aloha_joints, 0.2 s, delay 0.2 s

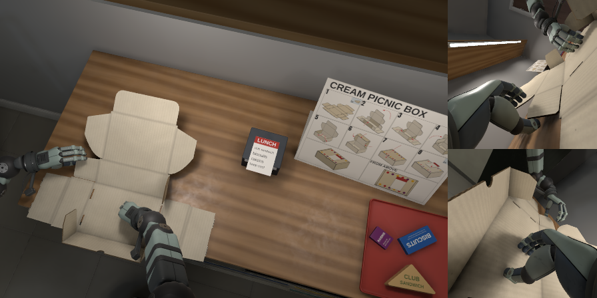R joints 114 8 28 90 -7 -15 -70, 515 -2 875, 0 1 -100, 28 96 1, 44, tips 14 9 104, 18 65 105, 4 67 105, -10 69 102. L joints 67 37 63 35 -56 -47 -74, 636 230 900, 47 -59 -66, -25 62 -74, 46, tips 13 -10 104, 18 -69 105, 4 -69 105, -10 -69 102. Torso joints 735. Base. Camera 406 -318 1952, 35 11 -93, 30 -95 0
[1.163, 0.652, 1.099, 0.610, -0.985, -0.818, -1.286, 0.58, 0.013, -0.010, 0.104, 0.018, -0.069, 0.105, 0.004, -0.069, 0.105, -0.010, -0.069, 0.102, 1.987, 0.141, 0.491, 1.565, -0.120, -0.257, -1.217, 0.55, 0.014, 0.009, 0.104, 0.018, 0.065, 0.105, 0.004, 0.067, 0.105, -0.010, 0.069, 0.102, 0.735, 0.000, 0.000, 0.000]

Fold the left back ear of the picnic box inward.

[1.569, 0.737, 0.671, 1.085, -0.830, -0.584, -1.426, 0.57, 0.013, -0.010, 0.104, 0.018, -0.069, 0.105, 0.004, -0.069, 0.105, -0.010, -0.068, 0.102, 1.958, 0.141, 0.484, 1.551, -0.129, -0.250, -1.232, 0.55, 0.013, 0.011, 0.104, 0.018, 0.067, 0.105, 0.003, 0.068, 0.105, -0.011, 0.070, 0.102, 0.735, 0.000, 0.000, 0.000]
